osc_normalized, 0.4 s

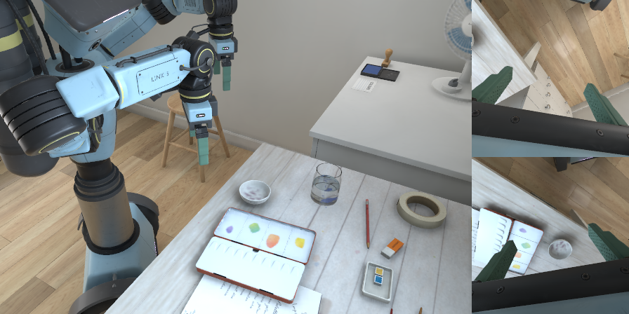R 295 -343 202, 0 0 -100, 0 100 0, 110. L 417 -62 235, 0 0 -100, 0 100 0, 110. Camera 191 -1034 664, 22 78 -58, 96 -26 1

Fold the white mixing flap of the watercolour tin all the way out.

[0.105, -0.163, -0.103, -0.064, 0.031, -0.153, -0.44, 0.000, 0.000, 0.000, 0.000, 0.000, 0.000, -1.00]
